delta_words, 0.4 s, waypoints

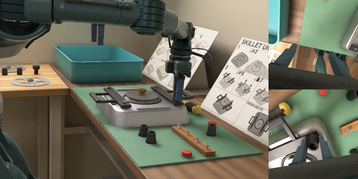R 161 351 1293, 0 100 0, 13 0 -99, 29. L -132 230 1602, 1 100 0, 36 -1 -93, 80. Base. Camera 1241, 1 25 97, 100 -6 0

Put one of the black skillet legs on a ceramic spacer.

R down 4 tipaway 0 close 29 L right 0 B500500500
